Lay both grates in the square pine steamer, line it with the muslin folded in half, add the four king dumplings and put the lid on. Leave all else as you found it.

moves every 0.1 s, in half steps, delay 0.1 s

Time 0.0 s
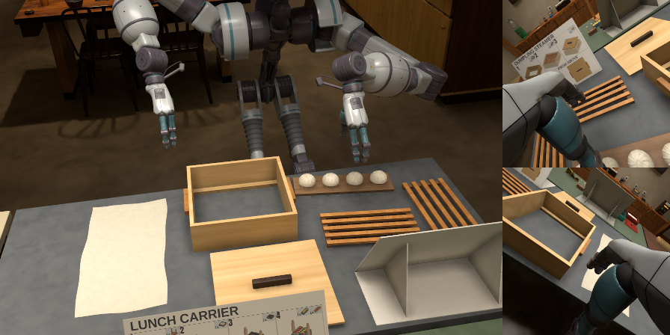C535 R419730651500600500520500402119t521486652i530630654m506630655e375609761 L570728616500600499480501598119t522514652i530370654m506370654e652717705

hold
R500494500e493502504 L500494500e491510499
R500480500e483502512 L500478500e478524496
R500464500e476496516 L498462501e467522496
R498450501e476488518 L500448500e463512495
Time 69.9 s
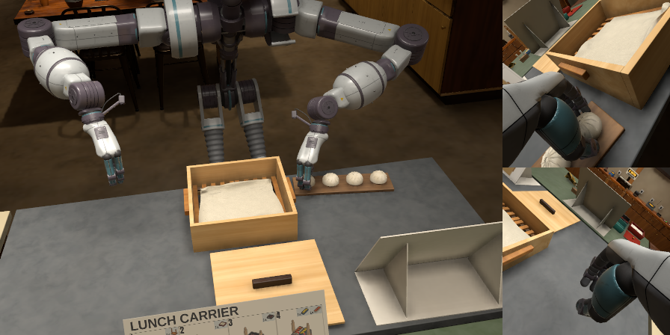C535 R386727584500600500539500408024t521535653i530580655m506580654e307659699 L536769629500600500533500594048t521479654i530410655m506411654e636687719

L500446500
L500422500e507460503
L495406495e506454497
L488400492e500456488
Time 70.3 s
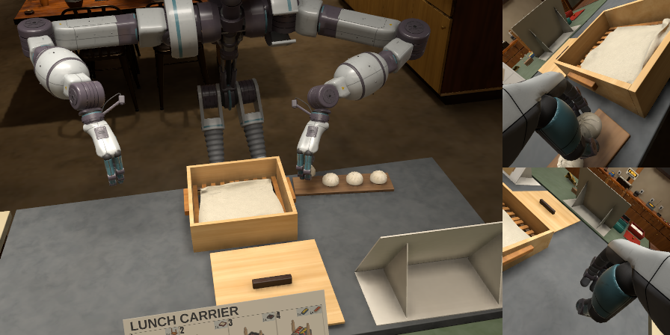C535 R386726584500600500539500408024t521535653i530580655m506580654e307659699 L536756628500600499533501594047t521478654i530410655m506412654e637682720

L472410480502504500500
L449426464502506500500
L431450449502506500500
L419474440500508500500e453492400
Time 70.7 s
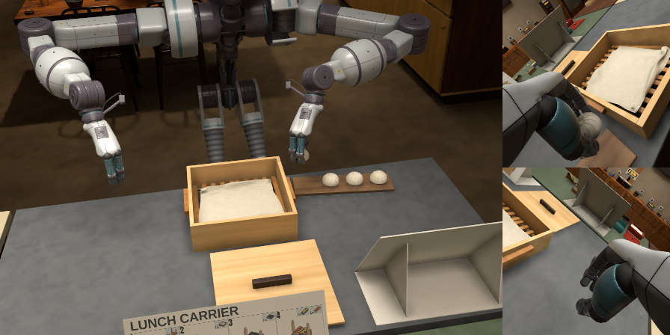C535 R386726584500600500539500408024t521535653i530580655m506580654e307659699 L528738623500600500536500593046t521478654i530410655m506412654e635675713

L413492440500508500500e447496399
L413498440500508500500t500495499i500505499m500502500e441504402
L415500439498508502500e436508409
L415500441498508502500e438506417
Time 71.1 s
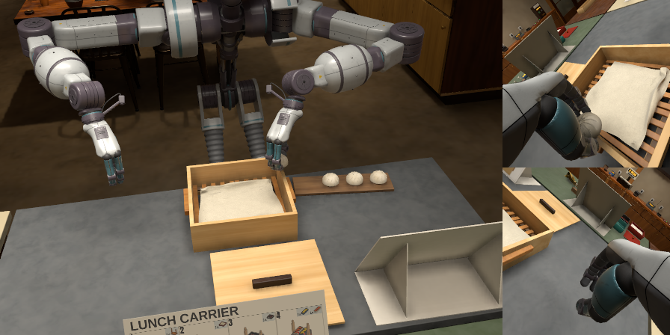C535 R386727584500600500539500408024t521535653i530580655m506580654e307659699 L510736610500600501541499591046t521478653i530410654m506412654e624674692

L415500439498508500500e432502418
L413500439498508500500e428504423
L413500439498508500500e425506427
L415500439498508500500e426504433
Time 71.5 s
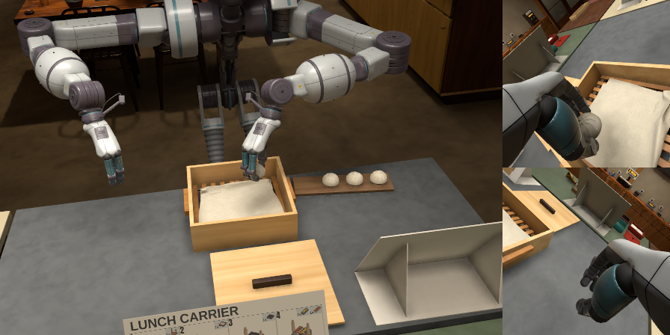C535 R386726584500600500539500408024t521535653i530580655m506580654e307659699 L491736597500600500547500588045t521477653i530411654m506413654e609675674

L415502441500508502500e425502438
L415502439498508502500e421504442
L424518446498508500500e427514451
L442542459498506500500e441528465
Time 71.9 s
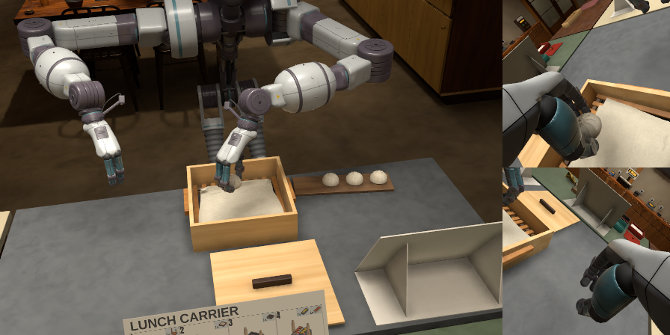C535 R386726584500600500539500408024t521535653i530580655m506580654e307659699 L473736584500600501552499585045t521477653i530411654m506413654e592675659

L465556475e463534482
L486550488e483530495
L499532496
L502518502
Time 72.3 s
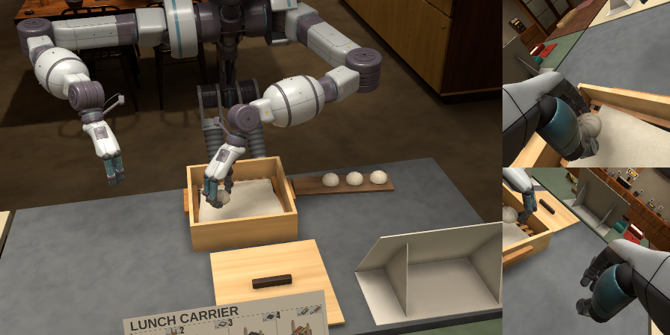C535 R386727584500600500539500408024t521535653i530580655m506580654e307659699 L466747579500600501554499584045t521477653i530411654m506413654e582681654

hold
hold
hold
L500512500500502500500
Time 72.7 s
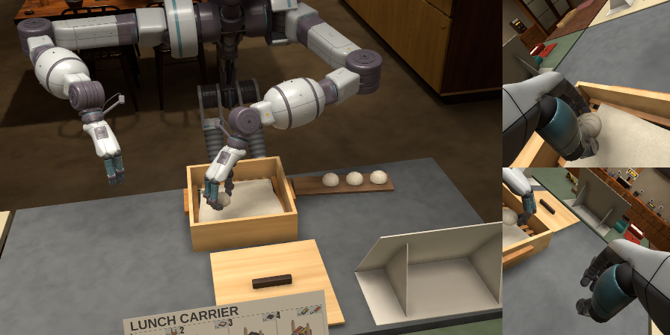C535 R386727584500600500539500408024t521535653i530580655m506580654e307659699 L466748579500600500554500584045t521477653i530411654m506413654e582682654

L500528500
L500542502
L500548502
L500546500498500500500e498518502
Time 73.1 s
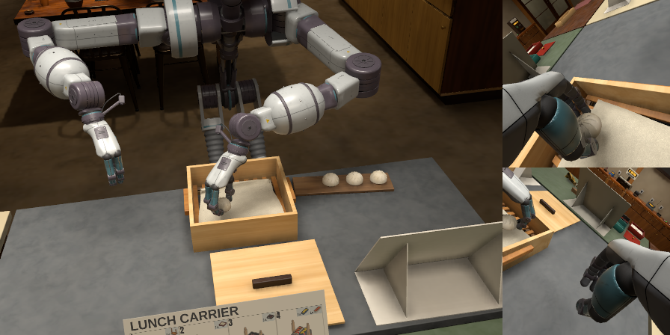C535 R386727584500600500539500408024t521535653i530580655m506580654e307659699 L466754579500600500555500584045t521477653i530411654m506413654e582686655

L500538500e496514501
L500526500
L500520502
L500512500
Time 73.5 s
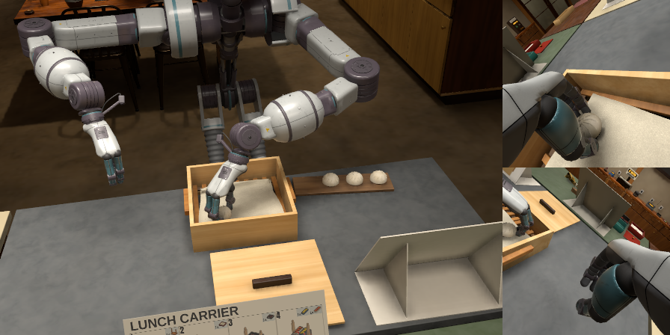C535 R386727584500600500539500408024t521535653i530580655m506580654e307659699 L466762579500600500555500584044t521477653i530411654m506413654e581690655

hold
L500500500
hold
Lt500496500i500503500
Lt500499500i500501500
Lt500501500i500499500m500499500
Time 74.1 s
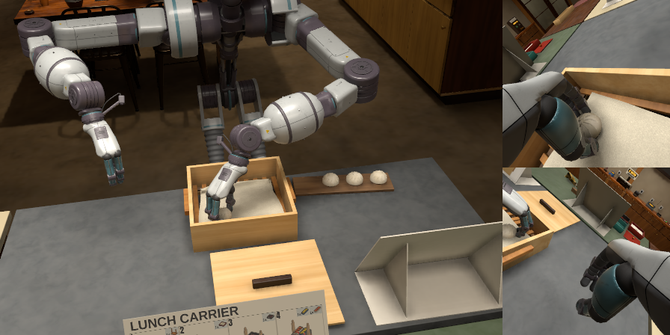C535 R386727584500600500539500408024t521535653i530580655m506580654e307659699 L466763579500600500555501584045t521477653i530411654m506413654e581691655

hold
Lt500501500i500499500m500498500
Lt500501500i500498500m500498500
Lt500503500i500497500m500497500
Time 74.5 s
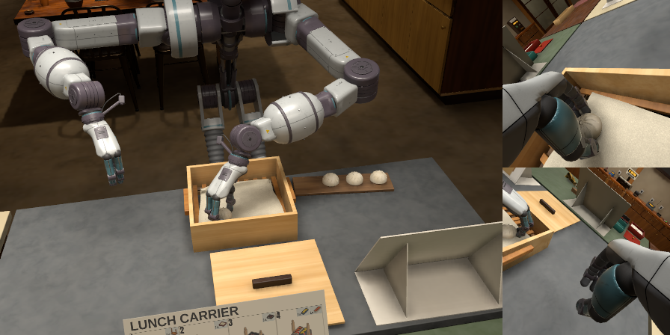C535 R386727584500600500539500408024t521535653i530580655m506580654e307659699 L466763579500600500555501584047t521479653i530410654m506412654e581691655

Lt500507500i500493500m500491500
Lt500508500i500491500m500489500
Lt500505500m500491500
Lt501501500
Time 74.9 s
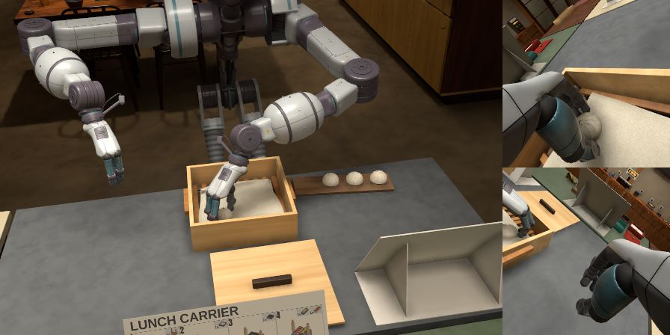C535 R386727584500600500539500408024t521535653i530580655m506580654e307659699 L466763579500600500555501584060t521484653i530404654m506404654e581691655

Li500498500
hold
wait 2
L500482500t500502500i500498500m500498500
L502460500
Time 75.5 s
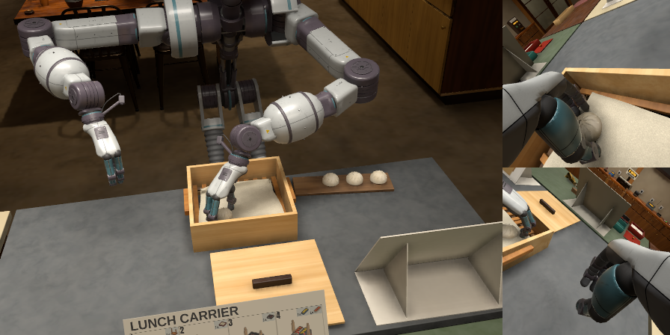C535 R386727584500600500539500408024t521535653i530580655m506580654e307659699 L466763579500600500555500584066t522485653i530399654m506399654e581691655

L506434501
L513418506500498500500e518452501
L532418519502496500500e536448512
L556430531502494500500e553458528
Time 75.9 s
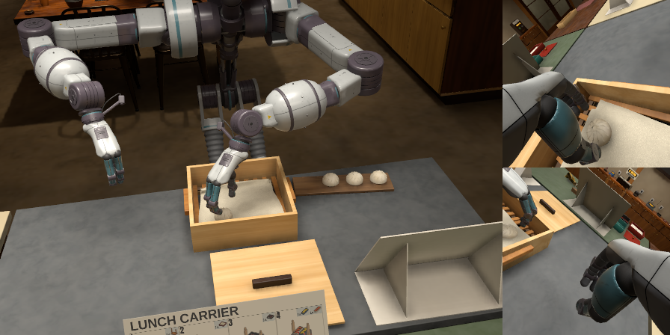C535 R386727584500600500539500408024t521535653i530580655m506580654e307659699 L468748580500600499554501584069t521487653i530397654m506397654e584684655

L576454542500492500500e570470543
L587476548500490500500
L591494550502488500500
L591498548502488500500
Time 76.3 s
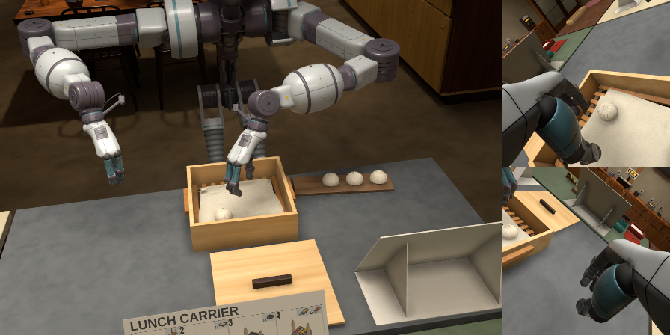C535 R386727584500600500539500408024t521535653i530580655m506580654e307660699 L485740590500600499548501588069t521487653i530397654m506397654e598677664

L591502550502488498500e572494569
L592502552502488498500e569488572
L592500552502490500500e567488576
L592502552502490500500e564496581
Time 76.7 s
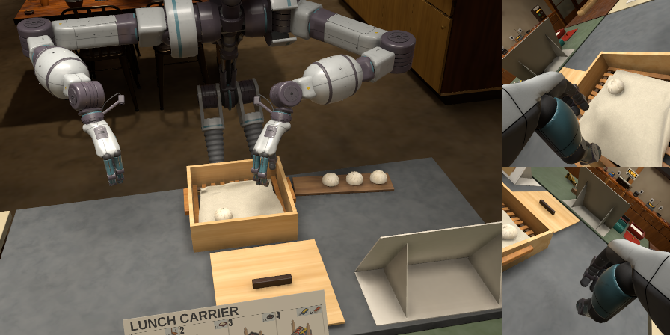C535 R386726584500600500539500408024t521535653i530580655m506580654e307659699 L504739600500600499540501592069t521487653i530397654m506397654e614677679

L591500550502488500500e560494583
L589498550502488500500e557492588
L590502552502490500500e554492592
L591500550502490500500
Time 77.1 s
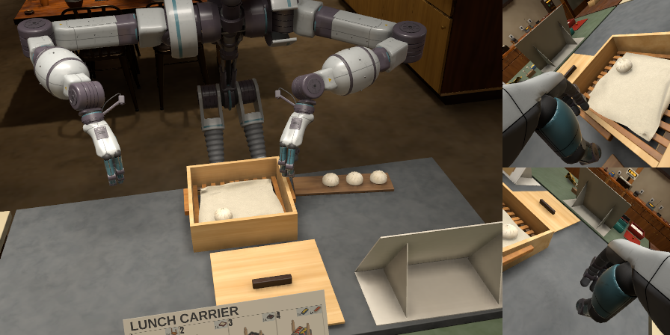C535 R386727584500600500539500408024t521535653i530580655m506580654e307659699 L524739612500600500532500595069t521487653i530397654m506397654e628676698

L591502550502488500500
L591504550502488498500
L589516550502488498500e535494600
L583530547500490500500e528496597
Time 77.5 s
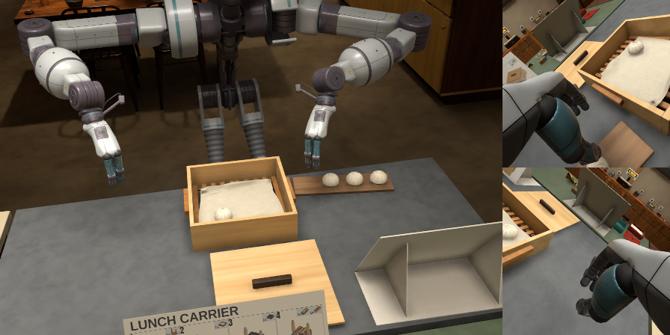C535 R386727584500600500539500408024t521535653i530580655m506580654e307659699 L544740623500600500524500597069t521487653i530397654m506397654e638675719

L567546537500492500500e519504576
L547562527502494500500e510512547
L524558512
L509544503
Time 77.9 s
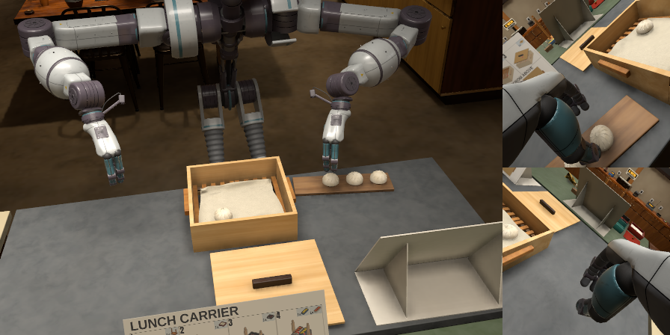C535 R386726584500600500539500408024t521535653i530580655m506580654e307659699 L557751630500600500519500598069t521487653i530397654m506397654e642675736

L500524500
hold
hold
hold
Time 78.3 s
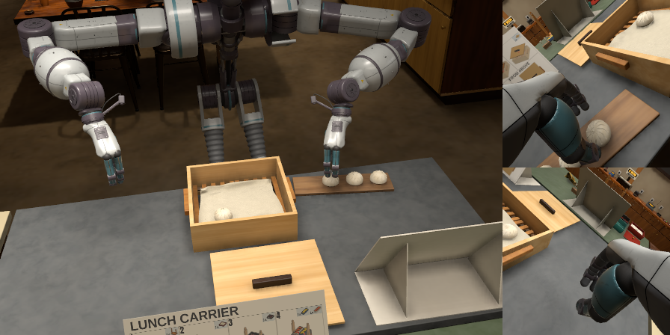C535 R386727584500600500539500408024t521535653i530580655m506580654e307659699 L557755630500600500519500598069t521487653i530397654m506397654e642677736

L499516494
L498532490498498500500
L499546492
L499548494
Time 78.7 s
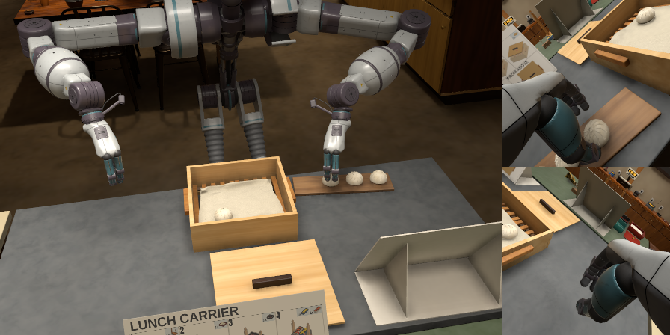C535 R386727584500600500539500408024t521535653i530580655m506580654e307659699 L557760629500600500518500598069t521487653i530397654m506397654e641679735

L498546498
L500536500
L500520500
L500506500
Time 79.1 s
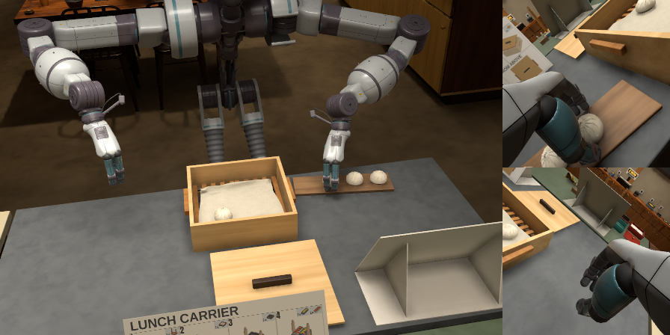C535 R386727584500600500539500408024t521535653i530580655m506580654e307659699 L557769628500600500518500598069t521487653i530397654m506397654e641683733

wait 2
Lt500496500i500504500m500503500
Lt500494500i500505500m500505500
Li500505500
Lt500496500i500505500m500505500
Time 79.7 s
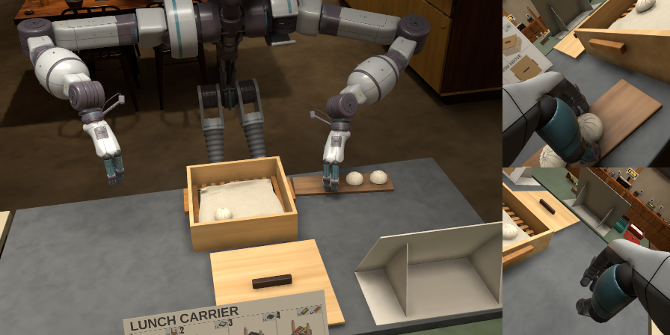C535 R386727584500600500539500408024t521535653i530580655m506580654e307659699 L557769628500600500518500598064t522484653i530400654m506400654e640683733

Lt500496500i500505500m500505500
Lt500496500i500505500m500505500
Lt500496500i500505500m500505500
Lt500496500i500505500m500505500
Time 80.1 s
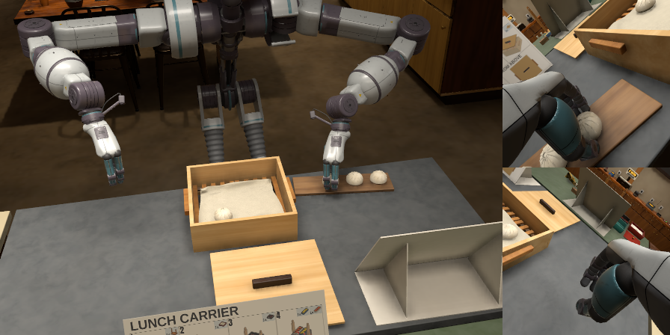C535 R386727584500600500539500408024t521535653i530580655m506580654e307659699 L557769628500600500518500598053t522480653i530406655m506406654e640683733

Lt500501500i500499500m500505500
Lm500505500
Lt500498500i500502500m500499500
Lt500493499i500505499m500500499
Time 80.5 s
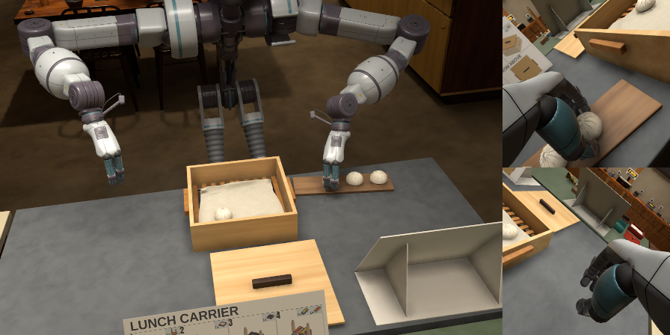C535 R386727584500600500539500408024t521535653i530580655m506580654e307659699 L557769628500600500518500598051t522480653i530407655m506411655e640683733

Lt500492499
hold
Lm500502500
Lt500496500
hold
L500490500
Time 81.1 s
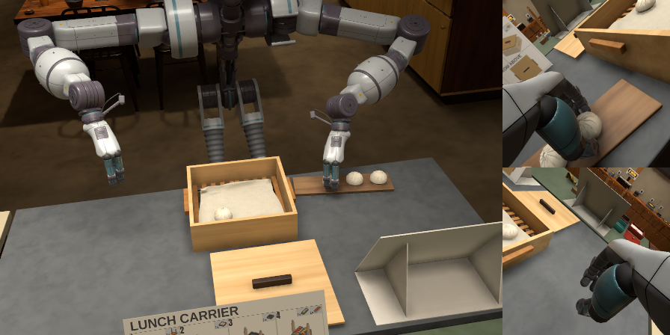C535 R386727584500600500539500408024t521535653i530580655m506580654e307659699 L557769628500600500518500598048t522478653i530409654m506411654e640683733

L500470500e502482502
L500446500t500495499i500504500e505472507
L500422500e506468511
L496408499e503470506
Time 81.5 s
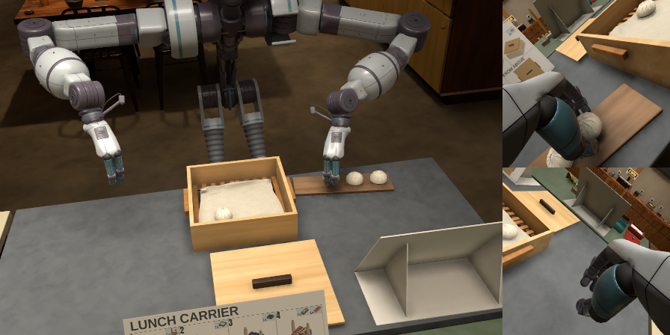C535 R386726584500600500539500408024t521535653i530580655m506580654e307659699 L557763628500600499518501598047t522478653i530409654m506411654e641680734

L485400496502502500500e504466497
L466408491502506500500
L441426486500510500500
L419450479500512500500
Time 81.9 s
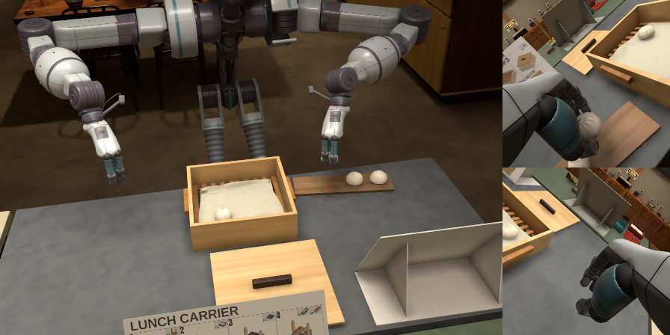C535 R386726584500600500539500408024t521535653i530580655m506580654e307659699 L553743628500600500520500598046t521477653i530410654m506411654e641673733

L405476475502512500500
L398490474500514500500e463502399
L396498475500516500500e461500401
L398500474500514500500m500502500e455504402
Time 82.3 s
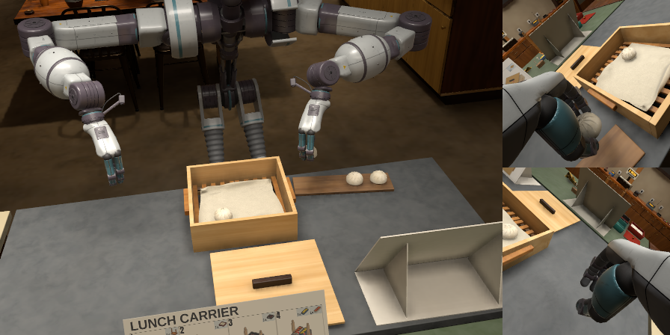C535 R386727584500600500539500408024t521535653i530580655m506580654e307659699 L534736623500600500529500596046t521477653i530410654m506411654e636673715

L397500477500514500500e452506405
L397498477498514500500e448504409
L397500477498514500500
L397500477500516502500
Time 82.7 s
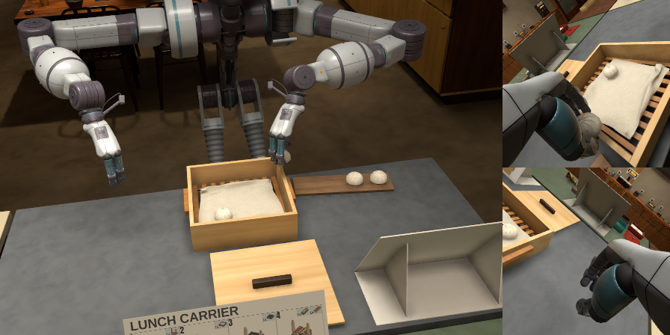C535 R386727584500600500539500408024t521535653i530580655m506580654e307659699 L512736618501600500539500592045t522477653i530410654m506412654e625674694

L399500476500516502500e432508418
L399500476500514500500e430502420
L399500476498514500500e427502425
L397500477498514500500e425504429
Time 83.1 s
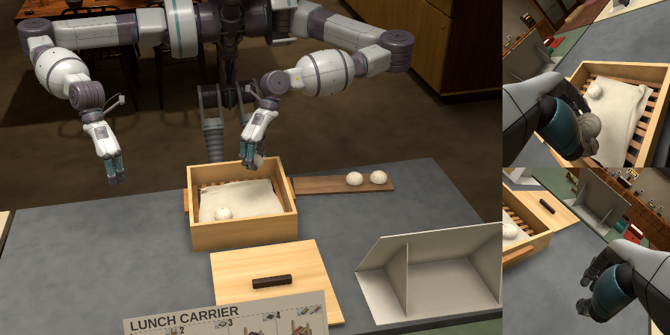C535 R386726584500600500539500408024t521535653i530580655m506580654e307659699 L490736612501600500549499587045t522477653i530410654m506412654e611675675

L399502476498514502500e420506434
L409518479500514502500e430514447
L430542483500510500500e443526461
L458554491498506500500
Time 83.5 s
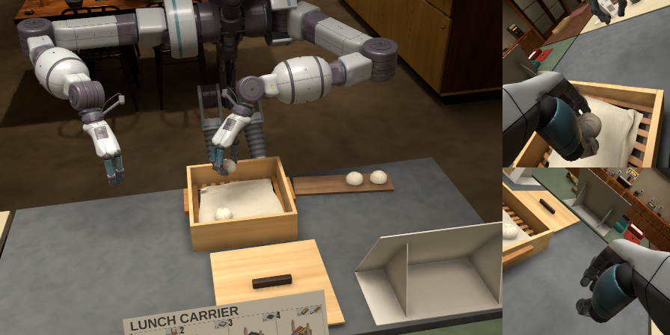C535 R386726584500600500539500408024t521535653i530580655m506580654e307659699 L468737607501600500558499581045t522476653i530411654m506412654e594676661

L483550497
L500534500
L502514502
L500502500
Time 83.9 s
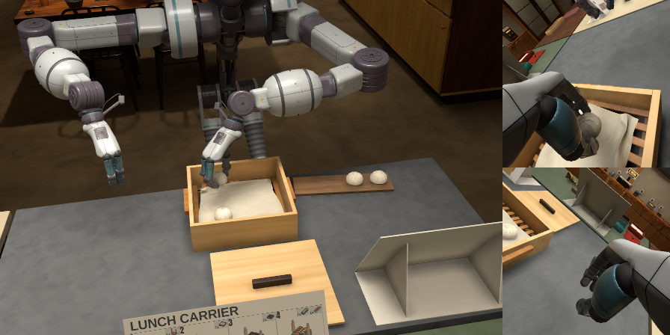C535 R386727584500600500539500408024t521535653i530580655m506580654e307659699 L462747606501600500560499580045t522476653i530411654m506412654e589683658

hold
hold
L500512500500500502500
L500526500
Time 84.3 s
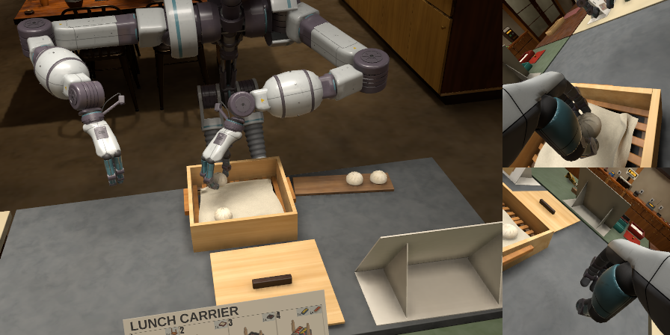C535 R386727584500600500539500408024t521535653i530580655m506580654e307659699 L462748606501600500560500580045t522476653i530411654m506412654e589684659

L502542500e496522503
L500548500t500495500i499503500m500502499e496522503
L500546500
L500538500
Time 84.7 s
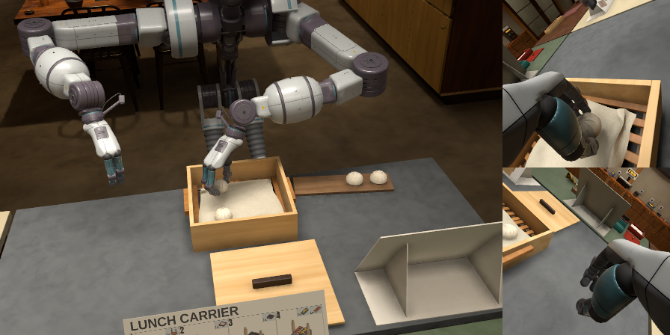C535 R386726584500600500539500408024t521535653i530580655m506580654e307659699 L462756606500600500560500580045t522476653i530411655m505412654e589688659

L500526500
L500520502
L500512500
hold
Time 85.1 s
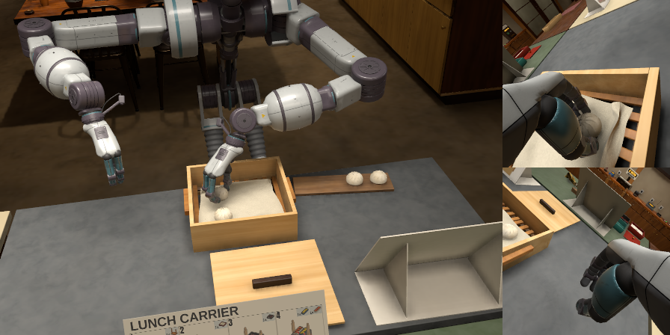C535 R386727584500600500539500408024t521535653i530580655m506580654e307659699 L462762606500600500560500580044t522476653i529411655m505412654e588692660

hold
hold
Lt500498500i500502500m500501500
Lt500501500i500499500m500500501
Lm500499500
